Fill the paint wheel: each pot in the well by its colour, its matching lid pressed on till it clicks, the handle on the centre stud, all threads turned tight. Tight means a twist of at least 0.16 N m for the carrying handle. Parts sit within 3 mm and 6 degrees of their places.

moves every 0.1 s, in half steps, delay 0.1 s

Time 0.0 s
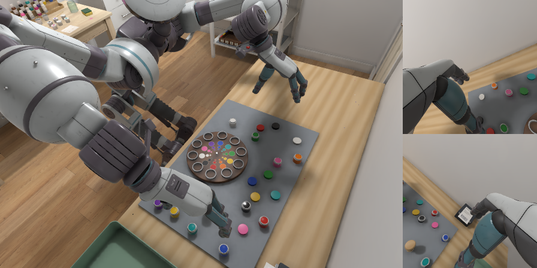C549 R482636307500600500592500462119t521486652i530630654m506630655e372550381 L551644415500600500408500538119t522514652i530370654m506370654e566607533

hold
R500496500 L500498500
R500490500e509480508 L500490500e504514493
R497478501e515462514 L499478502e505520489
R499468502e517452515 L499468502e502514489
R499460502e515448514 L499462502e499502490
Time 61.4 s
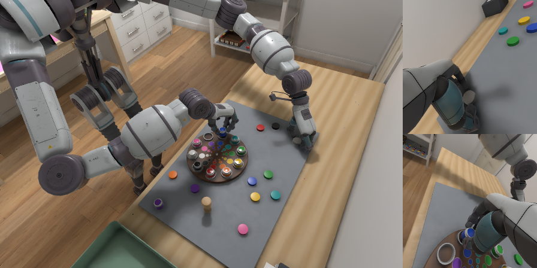C549 R503693421501600500586499551023t521535653i530578655m506579654e385649347 L582707409500600499465501594028t524475633i525409635m509446593e521623530

R498518499
R500520500
R500518500
hold
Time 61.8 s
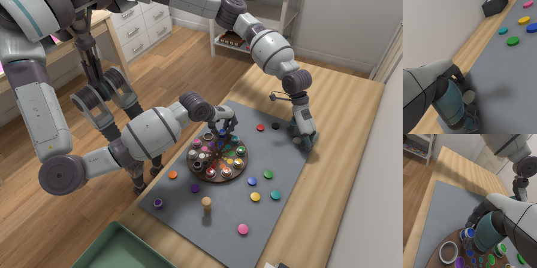C549 R503697420501600500586499551023t521535653i530578655m506579654e384650348 L582707409500600499465501594028t524475633i525409635m509446593e521623530

R500504500
hold
R500502500
R500502500499500502500t502512497i500491497m501497499
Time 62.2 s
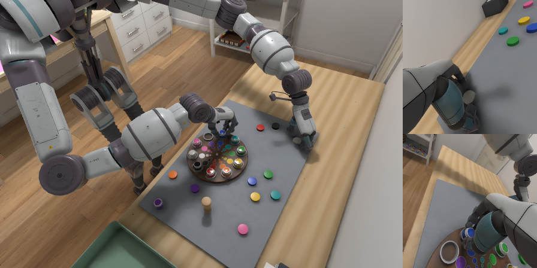C549 R503697420501600501586499551023t521535653i530578655m506579654e384650348 L582707409500600499465501594028t524475633i525409635m509446593e521623530

Rt501504499i500497499m500499499
R500500500t500499500i500501500m500501500
hold
Ri500501500m500501500
Rt500499500i500501500m500501500
Rt500497500i500503500m500503500
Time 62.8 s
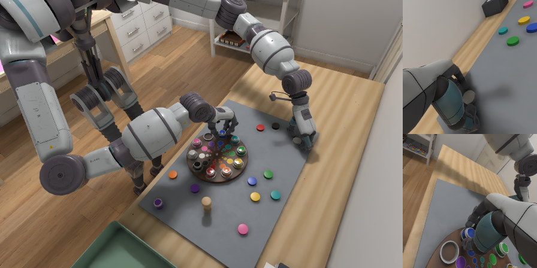C549 R503697420500600500586500551027t521533653i530580655m506580654e384650348 L582707409500600499465501594028t524475633i525409635m509446593e521623530

Rt500493500i500509500m500508500
R500496500t500491500i500511500m500510500
R496474495500502500500t500494500i500508500
R490450486500506500500
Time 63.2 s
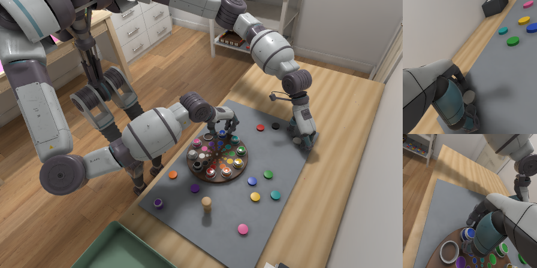C549 R503697420500600500586500551044t521526653i530590655m506589654e384650348 L582707409500600499465501594028t524475633i525409635m509446593e521623530

R468444461500510500500t501500500
R446458436500514500500
R431480414500518500500i500499500
R426498411502518501500
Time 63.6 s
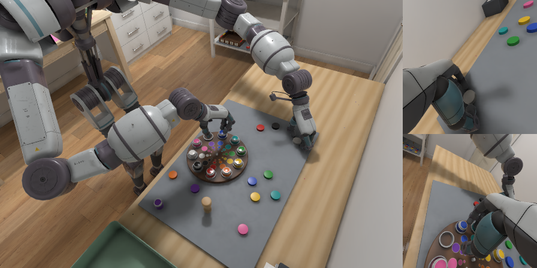C549 R495687411501600500590500543046t521525653i530592655m506591654e377646342 L582707409500600499465501594028t524475633i525409635m509446593e521623530

R425508408502516501500e392468461
R427512409500516500500e395464465
R429512410500518500500e395460472
R428512412500518500500e396460477
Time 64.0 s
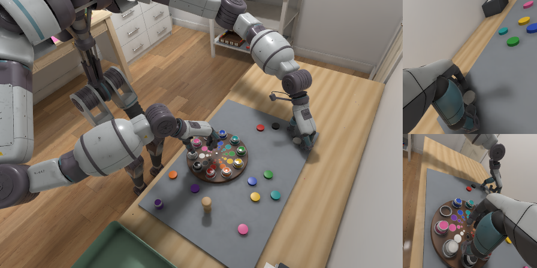C549 R480688392501600500595499532046t522525653i530591655m506591654e355640334 L582707409500600499465501594028t524475633i525409635m509446593e521622530

R427508409500518500500e400452480
R424514410501518503500
R427512409499518502500
R429510410500516500500
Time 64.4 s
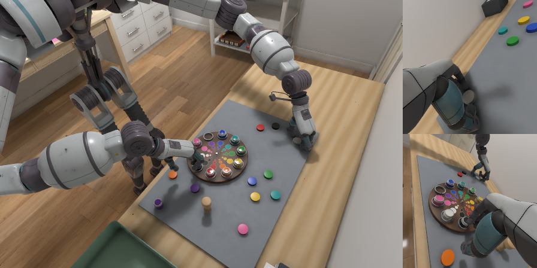C549 R464690374501600501598499519046t522525653i530591655m506591654e334631330 L581707409500600499465501594028t524475633i525409635m509446593e521623530

R428512412500516500500
R428516412500518500500
R432520417499516502500
R440524427501514503500
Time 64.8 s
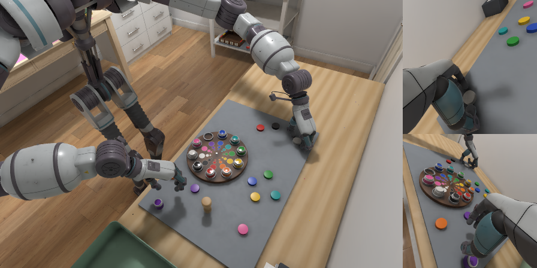C549 R447694353501600500600499506046t522525653i530591655m506591654e312615329 L582707409500600499465501594028t524475633i525409635m509446593e521623530

R460532451500510500500
R480536476500506500500
R495526492
R501510498
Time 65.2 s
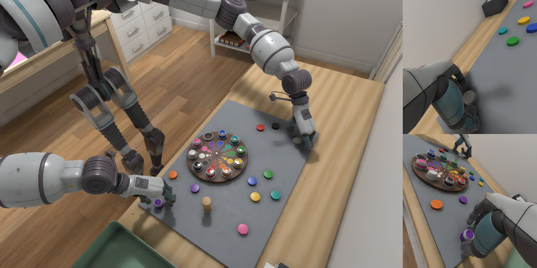C549 R442699347501600501600499501046t522525653i530591655m506591654e307612330 L581707409500600499465501594028t524475633i525409635m509446593e521623530

hold
hold
R500502500t500502500i500497500m500499500
R500504500t500505500i500494500m500496500
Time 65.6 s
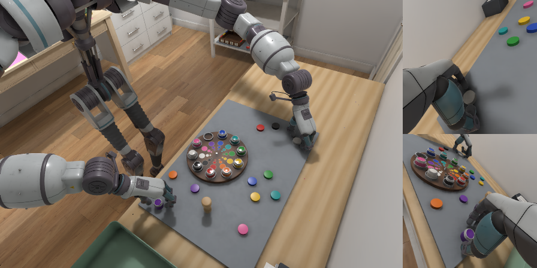C549 R442700347501600501600499501046t522525653i530591655m506591654e307613330 L582707409500600499465501594028t524475633i525409635m509446593e521623530

R500506500i500494500
R500506500t500504500i500494500m500496500
Rt500504500i500494500m500496500
R500502500t500504500i500494500m500496500
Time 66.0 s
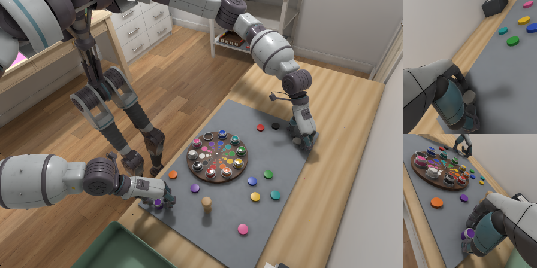C549 R442701347500600501600500501033t522530653i530582655m506586654e308613330 L582707409500600499465501594028t524475633i525409635m509446593e521623530

Rt500504500i500494500m500496501
Rt500504500i500494500m500496501
Rt500499500i500499499m500495500
Rm500494500
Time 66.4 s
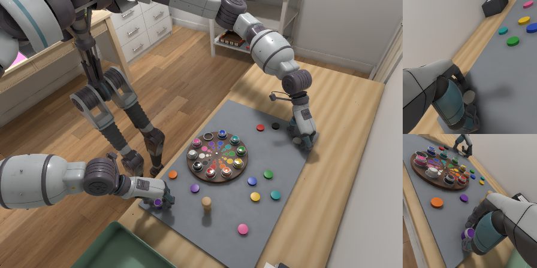C549 R442701347501600501600499501027t522533654i530578656m506581655e308613330 L582707409500600499465501594028t524475633i525409635m509446593e521623530

R500496500m500494499
R502476501500502500500m500494500
R508452510500506500500t500506499i499498500m500499499
R524442534500516500500t500513498i499494499m500499499e512500496
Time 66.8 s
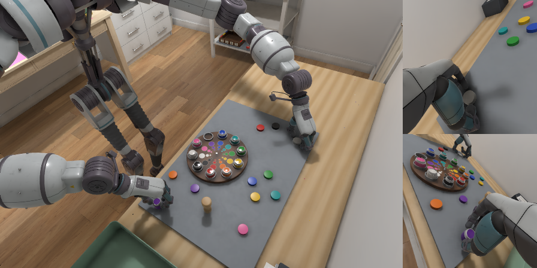C549 R442698347500600501600500499026t522530654i530578654m505576655e307613330 L582707409500600499465501594028t524475633i525409635m509446593e521623530

R537446561500522500500t501519496i500491498m501497498e531532500
R551464581500526500500i500490497m501495498e550566507 L500502500
R555482589500526500500t501517495i500488496m501492497
R561488590498526499500m500492497
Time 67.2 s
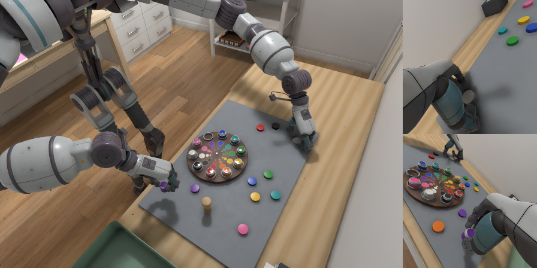C549 R450689360500600501599500484023t522534653i530577655m506577655e313618330 L581708410500600499465501594028t524475633i525409635m509446593e521623530

R559494591500528500500t501517496i499489497
R558498593500528500500
R558498595499526502500e606600545
R559496594497526501500e614592552
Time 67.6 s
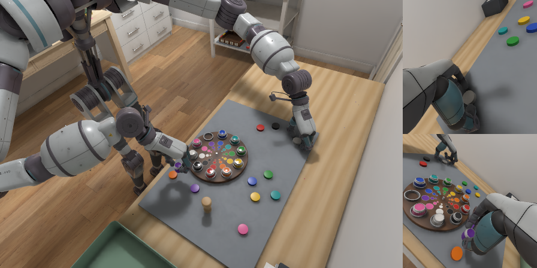C549 R462688378501600501594500465023t522534653i530577655m505577655e330640336 L581707409500600499465501594028t524475633i525409635m509446593e521623530

R559496594497526501500e617588562
R559498594499526502500e616582570
R558500595499526502500e619574577
R559498594500526500500e616562582
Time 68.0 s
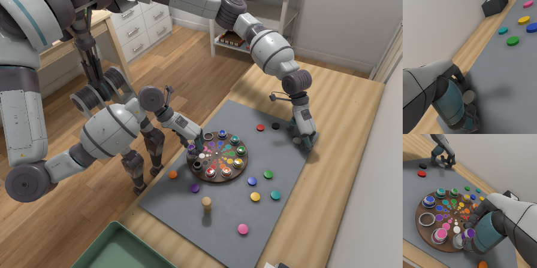C549 R475687397500600501585500448023t522534653i530577655m505577655e354658349 L581707409500600499465501594028t524475633i525409635m509446593e521623530

R558502593500526500500e611554586
R552508587497524501500e601544584
R545516575497520501500e582534577
R530526550499514502500
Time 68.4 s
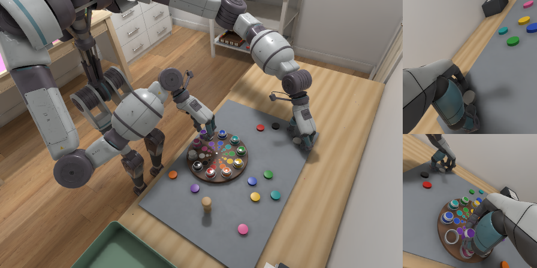C549 R486688416500600500574500433023t522534653i530577655m505577655e376669366 L582708409500600499465501594028t524475633i525409635m509446593e521623530

R514530523500506500500
R504524505
Rt500512497i500492497m501495498
hold
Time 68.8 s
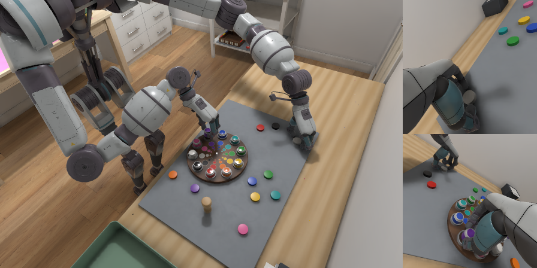C549 R489693420500600500571500430023t522534653i530577655m505577655e382673373 L581707409500600499465501594028t524475633i525409635m509446593e521623530

R500500500500500500500i500492498
Ri500493498 Lt500498500i500502500
R499502502t500510498i500494499m500496499 L500504500t500495500i500505500
R501506503t500509498i500495499 L501508498
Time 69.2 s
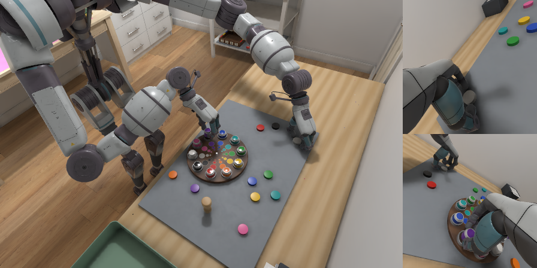C549 R489693420500600500571500430023t521533653i530577654m506577655e382673373 L582707409500600499465501594026t524474633i525410635m509446593e521623530

R501514503 L499510497t500496500i500505500
R502520501t500508498i499496498 Li500505500
R500522500t500507499m500496499 Lt500498500
R500518500i499496499 Lt500498500i500505501
